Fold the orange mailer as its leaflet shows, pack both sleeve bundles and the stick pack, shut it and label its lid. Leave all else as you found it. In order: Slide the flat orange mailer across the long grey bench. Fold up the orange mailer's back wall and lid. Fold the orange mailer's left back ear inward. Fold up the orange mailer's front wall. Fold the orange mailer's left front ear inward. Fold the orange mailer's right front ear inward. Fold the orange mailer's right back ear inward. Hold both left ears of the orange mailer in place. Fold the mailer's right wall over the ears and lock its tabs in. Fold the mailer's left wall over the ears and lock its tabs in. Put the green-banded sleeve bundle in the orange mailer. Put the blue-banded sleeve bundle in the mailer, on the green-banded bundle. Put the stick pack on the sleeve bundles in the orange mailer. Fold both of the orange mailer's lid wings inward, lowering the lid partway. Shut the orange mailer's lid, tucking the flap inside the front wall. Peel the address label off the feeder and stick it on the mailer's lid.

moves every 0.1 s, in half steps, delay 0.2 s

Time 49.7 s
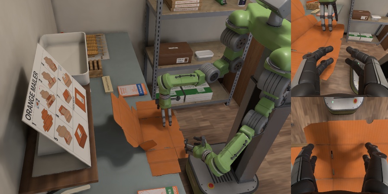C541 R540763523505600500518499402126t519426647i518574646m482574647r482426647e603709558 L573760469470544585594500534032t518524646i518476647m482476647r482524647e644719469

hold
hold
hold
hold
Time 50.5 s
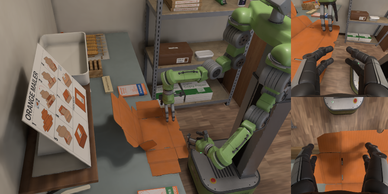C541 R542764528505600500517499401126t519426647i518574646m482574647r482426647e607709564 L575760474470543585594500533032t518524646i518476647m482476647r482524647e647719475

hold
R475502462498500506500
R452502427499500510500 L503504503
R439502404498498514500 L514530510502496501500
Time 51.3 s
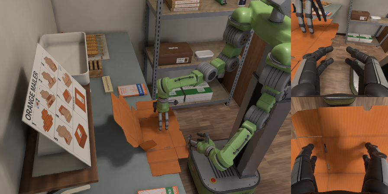C541 R526765504495600499518500402126t519426647i518574646m482574647r482426647e594707550 L578772478466540585593499537032t518524646i518476647m482476647r482524647e650724478

R441504411496500515500 L496566553509486505500
R462514442497500512500 L485558560509486505500
R486524477 L477548562509486507500
R501528498 L468540547507486506500
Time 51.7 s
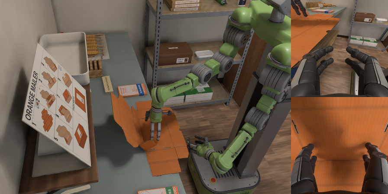C541 R516767490488599498519501402126t519426647i518574646m482574647r482426647e585701539 L577784487458534584590499545032t518524646i518476647m482476647r482524647e654730482

R501526502 L463536529505488504500
R501516502 L474522512
hold
Ri500499501 L496500499
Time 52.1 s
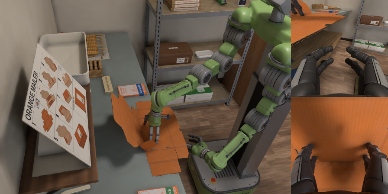C541 R516770489486599498519500402126t519425647i518575646m482574647r482426647e585702538 L571791494451529583586500551032t518524646i518476647m482476647r482524647e654734482

Rt499502500 L498498499
L496496501
L484482500496498499500
Rt499503501i500498501 L471466500495496496500
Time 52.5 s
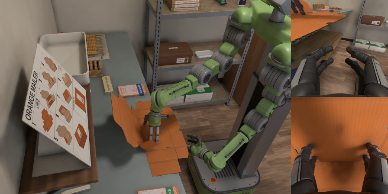C541 R516770489487599497519500402126t519425646i518575646m482574647r482426647e584702538 L570791494451529582586500551032t518524646i518476647m482476647r482524647e654734482

L475450499491500495500
L488440499491504495500
Ri500497501 L494434498491510495500
L492430498491512495500
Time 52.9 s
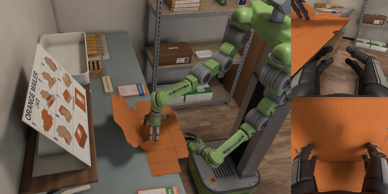C541 R516770489487599497519500402126t518425646i518575646m482574647r482426647e584702538 L566783493452535580586500551032t518524646i518476647m482476647r482524647e655731482

Rt500504502 L489430495487512494500
L483432493485512494500
Rt500505502i500497501 L472436490481508493500
Rt500505502 L462442487480506490500
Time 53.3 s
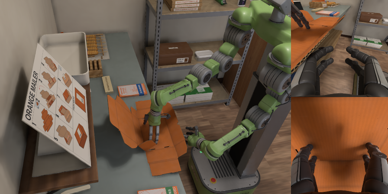C541 R516769489487599497519500402126t518424646i518575646m482574647r482426647e584701538 L565770492460543581589499545031t518524646i518477647m482476647r482524647e653727481

Rt500505502i500496502 L452452487478500490500i500498500
Rt500505502 L445464487478496490500i500497500
R505514504 L439476487476492489500i500495500
L436486484474490489500
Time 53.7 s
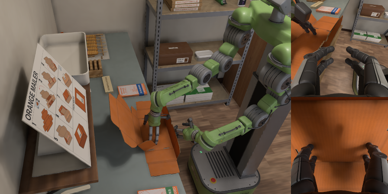C541 R516770489487599498519500402126t518426646i518575646m482574647r482426647e584702538 L556761489463556574590499545028t518524646i518480646m482476647r482524647e647723478

Ri500495502 L435492486478494490500i500493501
L439490487484498491500i500496501
Rt501505502 L458494493489500495500i500500501m500493501
Li500502500m500492501
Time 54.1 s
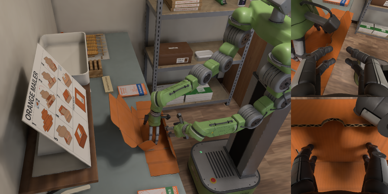C541 R516770489486599498518500402126t518426646i518575646m482574647r482426647e584702538 L543758486465569564588500548034t518524646i518474647m482482646r482524647e636720475

Ri500494502 Lm500491501
Lm500491502
Lm500491502
L505502504502500501500
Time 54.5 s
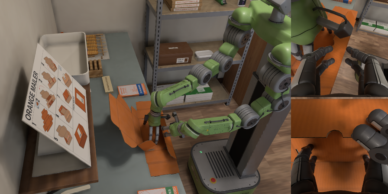C541 R516770489486599498519500402126t518425646i518575646m482574647r482426647e584702538 L541758486466571562587500548033t518524646i518475647m482478646r482524647e634719475

L532502513508500502500m500492501
Ri500494503 L564502522513500506500
Rt500506502i500493503 L584508519516504509500
L585514507520508512500m500498500
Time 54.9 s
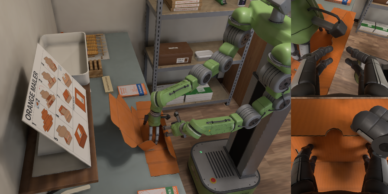C541 R516770489487599498519500402126t519425646i518575646m482574647r482426647e584702538 L547758488464568564587500549033t518524646i518476647m482472647r482524647e641720477

L570518474522510510500m500500499
L555520445520508510500m500502500
Rt501506502 L543520427515508506500m500504499
L542518424512506503500t500502500i500498500m500503500r500502500
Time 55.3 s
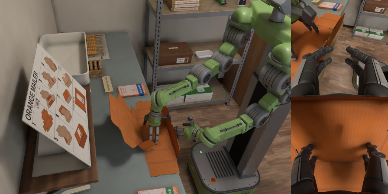C541 R516770489486599498519500402126t518426647i518575647m482574647r482426647e584702538 L561761484463556574589500545032t518524646i518476647m482471647r482524647e649722479

Ri500492502 L538514423509506498500
L535510427507506496500t500503500i500497500m500499500r500503500
L526506437506506493500t500503500i500497500m500498500r500503500
L518504449504506493500i500497500m500497500r500503500
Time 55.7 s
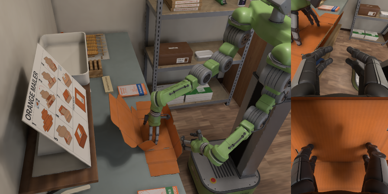C541 R516770489486599498519500402126t518425646i518575646m482574647r482426647e584702538 L569763469466550579591498541036t518526646i518474647m482474647r482526647e645720472

Ri500492503 L511502460502506492500t500504500i500496500m500496500r500504500
Rt501507503 L507502469502504492500t500502500m500497500
L503500474503504490500t500505500i500495500m500495500r500505500
L501498480500504492500i500496500
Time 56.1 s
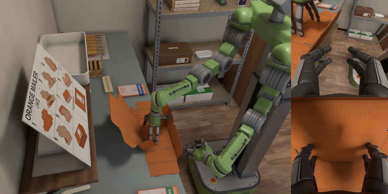C541 R516770489486599498519500402126t519425646i518575646m482574647r482426647e584702538 L571764459471549582592492538044t518530646i518470647m482470647r482530647e639717465

Rt500507502 L501498488499504496500
Rt500508502i500491504
hold
hold
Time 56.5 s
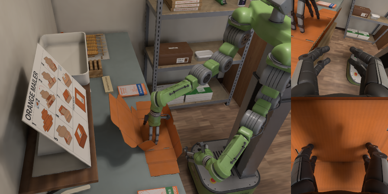C541 R516770489486599498519500402126t519426646i518575646m482574647r482426647e584702538 L572764456475550583593488535051t518534646i518467647m482467647r482533647e637716461

L473500499499500502500i500499500m500499500r500501500
L448500494499500504500t500501500
L432498492498500506500r500501500
L435498495498498506500i500498500m500499500r500501500
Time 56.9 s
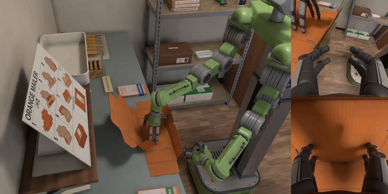C541 R516770489486599498519500402126t518426646i518575647m482574647r482426647e584702538 L567764456474550583593489535051t518534646i518467647m482466647r482534647e634716459

Ri500490503 L441500513496496507500
Re502504501 L449502534495494509500e497528520
L463502552495494509500
L475500560t500498500i500500501m500502500r500498500
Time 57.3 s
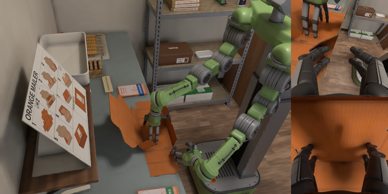C541 R516770489487599497519500402126t518426646i518574647m482574647r482426647e584702538 L554764457471550582593495537052t518534646i518467646m482466647r482534647e628719458

L482498557t500496500i500506500m500506499r500494499
L487500546t500490498i500516497m500515497r500485497
Rt501508503 L489500532i500514497m500513497r500487497
L491500518t500494499i500508498m500507499r500492499
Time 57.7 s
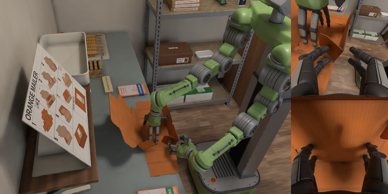C541 R516770489487599497519500402126t518426646i518574646m482574647r482426647e584702538 L550764469468550581592497538037t518528645i518475645m482474645r482525645e631722464

L493498511t500496500i500504500m500504500r500496500
L493498509i500503500m500504500
L494500507t500495500i500505500m500506500r500496500
Lt500494499i500506499m500507499r500495499
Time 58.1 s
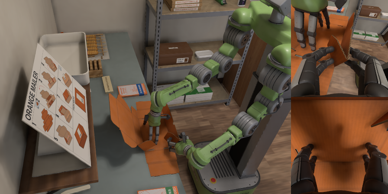C541 R516770489487599497519500402126t519426646i518574646m482574647r482426647e584702538 L548764471468550581592497538028t518524645i518480644m482478645r482520645e630722465

Rt500509503 L498500501t500493499i500507499m500508499r500493499
Lt500492498i500508498m500510497r500492498
L500500500t500492498i500508498m500511497r500492498
L501502498t500491498i500508498m500512497r500492498
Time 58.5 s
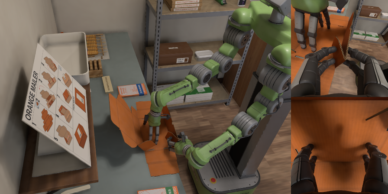C541 R516770489487599498519500402126t519426646i518574646m482574647r482426647e584702538 L548764471468550581592497538017t518520645i518487644m482483645r482513644e630722465

Ri500490504 L503502497t500491498i500508498m500513496r500493498
Lt500490497i500508497m500514495r500493497
Lt500489497i500508497m500516494r500492497
Ri500489504 Lt500488496i500509496m500518493r500493497
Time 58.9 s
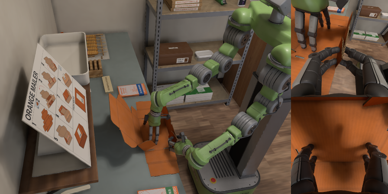C541 R516770489487599498519500402126t518426647i518575647m482574647r482426647e584702538 L548765471468550581592497538005t518515645i518494642m482486645r482505641e630722464

Li500510495m500518492r500493497
L500500500t500491496i500508496m500514494r500494497
L498500499t500497499i500503499m500505498r500498499
Lt500501500i500499500m500499500r500501500
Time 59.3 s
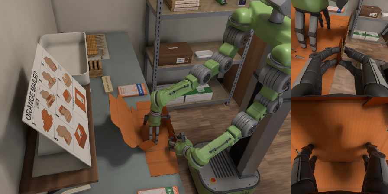C541 R516770489487599498519500402126t518426647i518575647m482574647r482426647e584702538 L547765471468550581592498538003t518514645i518495642m482487645r482504641e630722464

Rt500508503i500489503 L500500494t500501500r500501500
L502500486r500499500
L504500472r500500499
L509500459t500501500i500498500m500498500r500501500
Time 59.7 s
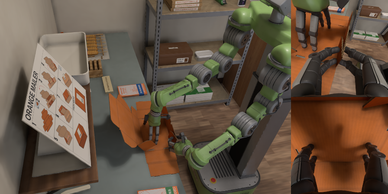C541 R516770489486599498519500402126t518426647i518574646m482574647r482426647e584702538 L547765469468550581592497538008t518517646i518493643m482486645r482506642e629722464

Rt501508503 L514498444t500508500i500487502m500491501r500514502
L516500440t500511500i500482503m500490501r500517504
Ri500489504 L511498460t500511500i500485503m500491501r500516504
Lt500503501r500510503
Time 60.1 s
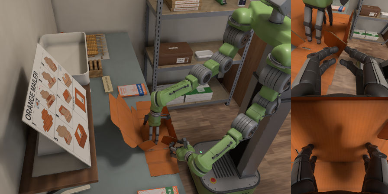C541 R516770489487599498519500402126t518426647i518574646m482574647r482426647e584702538 L550765459468550581592497538025t518524646i518483644m482479646r482515643e627720458

Li500497501
Rt500507503 Lt500497501r500503501
Rt500507502 L499500502
hold
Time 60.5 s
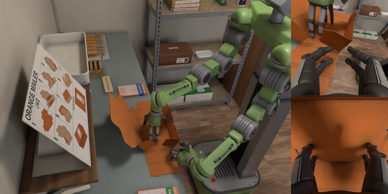C541 R516770489487599498519500402126t519426647i518574647m482574647r482426647e584702538 L550765457468550581592497538036t518527647i518475646m482475646r482525646e627720457

hold
R507516504500496500500
R511514505500494500500
R513516506500492500500
R513516504500492500500
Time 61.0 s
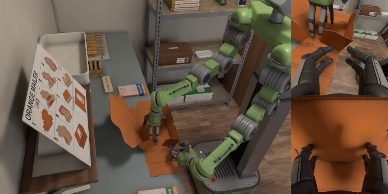C541 R516770489486599497520500402126t519426647i518573647m482574647r482426647e585702539 L550765457468550581592497538035t518526647i518475646m482475646r482525647e627720457

R513516504502492501500i500491503
R511516505502492501500t501506502 Li500499500
R511516505i500492503
hold
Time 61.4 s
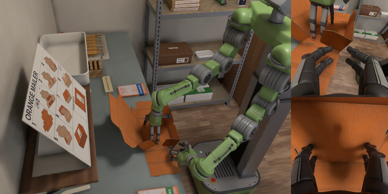C541 R517770489486599496524500403126t518426647i518572647m482574647r482426647e586703539 L550765457468550581592497538035t518526647i518475646m482475646r482525647e627720457

Ri500493502
hold
R507512506t500505502i500494502 L501496498t500502499i500498500m500497500r500503500
R507494506 L499480487494498498500t500503499i500497500m500496500
R505474512501502498500t500505501i500495501m500497500r500503500 L499462475488498499500t500502500i500498500m500497500
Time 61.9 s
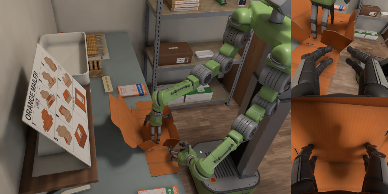C541 R517770489486599496525500403126t519427647i518572647m482574647r482426647e586703539 L550765456468550581592497538037t518526647i518474646m482474646r482526647e627720457

R496462545490516497500t500507502i500489503m500488504r500512504e507508535 L497452472482498497500t500504500i500496500m500496500r500505500
R487462584481532495500t500514503i500478504m500474506r500526506e509524565 L494452478479496494500r500504500
R485468606473542493500t500527503i500460502m500457504r500543504e514526578 L486456490475490487500t500506500i500495500m500495500r500506500e495488509
R487472606474542491500t500497497i500507496m500505497r500496497e506512545 L481462501473482478500t500502500i500497500m500497500r500502500e495492517
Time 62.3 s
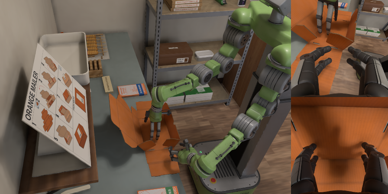C541 R517764497488599492515494401109t519436650i518560650m482563650r482437650e588705546 L549757451468559574591499540045t518530646i518470646m482470646r482531647e627715457

R489476601474542489500t500490495i500517494m500516494r500485494 L477468508475470470500t500504500i500495500m500495500r500504500
R490478595474542489500t500492497i500511497m500512497r500489497 L476472510476462466500i500497500m500497500
R494482590473542486500t500514500i500480499m500480499r500519499 L477480514479456465500t500504500i500496500m500496500r500504500
R497484584473540484500t500503499i500501498m500502498r500498498 L479480517480452467500
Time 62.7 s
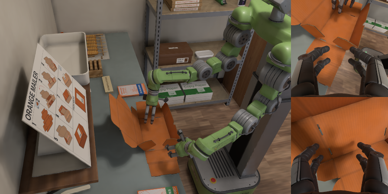C541 R514759517490597476484475405107t519437647i518560648m482561648r482440648e591708561 L545751451469577556581490558053t518535646i518465646m482465646r482534647e626713461

R500490581473540484500t500500499i500506498m500507498r500494498 L478482519481448470500t500503500i500497500m500497500r500503500
R502496577474540482500t500496499i500510498m500509498r500491498 L478482521483444472500i500497500m500497500r500503500
R503498573472538480500i500503499 L477482525482442474500t500503500i500497500m500497500r500503500
R503498573470538479500t500503499i500499499m500500499 L478484527481442478500i500497500m500497500r500503500
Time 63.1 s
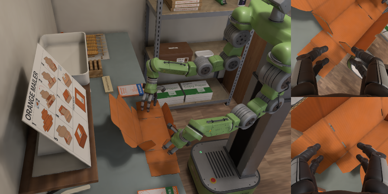C541 R513756533491592461455461420098t519443647i518556647m482558648r482443647e594709571 L540748454472590534552485584060t518538646i518462646m482462646r482538647e625709467

R503498571470538479500t500504499i500497499m500498499r500503499 L476486529482440483500t500503500i500497500m500497500r500503500
R504498569471538477500t500506500i500495500m500497500r500504500 L474488532483438485500r500503500e478496527
R507500564470536475500t500503500i500495500m500496500r500504500 L472488540484440489500t500504500i500496500m500496500r500504500
R513500560470534475500t500502500i500494500m500495500r500505500 L470490548484444491500t500502500i500498500m500497500r500503500
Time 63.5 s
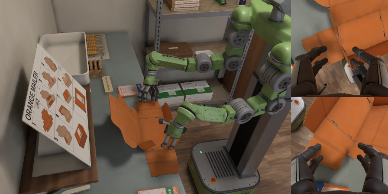C541 R514756547491583445430456444091t519447646i518554646m482556647r482446647e596709580 L535745459475596511511492599066t518541646i518459646m482459646r482541647e622706472

R519500553470530473500t500501500 L471492554488462497500t500505500i500495500m500495500r500505500
R527500545473528472500t500504500i500494500m500496500r500504500 L475498560494482498500t500502500i500498500m500498500r500502500
R536502535473526470500t500502500m500496500r500505500 L481508567498494499500t500506500i500494500m500494500r500506500
R547504523476524468500t500505500i500494500m500493500r500505500 L486516573501498498500t500502500i500498500m500498500r500502500
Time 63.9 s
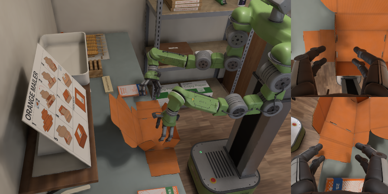C541 R517755557492571430412462472082t519450647i518548646m482551647r482451647e598708586 L529744469478598496483500599074t518545646i518455646m482455646r482545647e616704478

R563510511479520465500t500502500m500496500r500505500 L491524572t500506500i500493500m500493500r500507500
R577516498479518463500t500505500i500495500m500494500r500505500e541510501 L493528564t500502500i500498500m500498500r500502500
R593524486480514461500t500508500i500496500m500495500r500505500e552522493 L494538552t500507500i500493500m500493500r500507500
R604530477482512460500t500510500i500495500m500495500r500505500e560532485 L496552536t500501500i500498500m500498500r500501500e497512510
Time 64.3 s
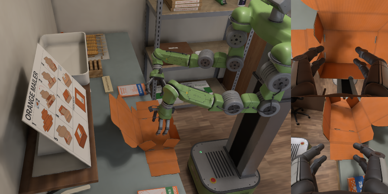C541 R529757560496560420402481491072t519454647i518542646m482546647r482456647e605709588 L526749483479598496482500598084t518550646i518450646m482450646r482550647e614704483

R608530468486508461500t500505500i500495500m500495500r500505500e536518491 L497572524t500506500i500493500m500493500r500506500e500532508
R603530464487506463500t500504500m500495500r500505500 L500586515t500505500i500494500m500494500r500506500
R569520475492504477500m500495500 L502572507m500495500
Rt500505499i500494499m500494499r500506499 L501540502
